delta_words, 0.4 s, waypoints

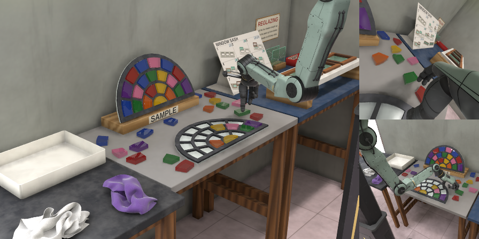R 312 843 2201, -1 100 0, 33 0 94, 81, tips 19 6 149, 31 106 150, 8 106 150, -13 49 80. Base. Camera 927, 0 39 92, 100 -1 0

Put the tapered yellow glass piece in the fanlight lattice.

R right 53 down 4 away 48 cw 20 tipright 1 open 1t500500500i500500500m500500500r500500500 B500500500
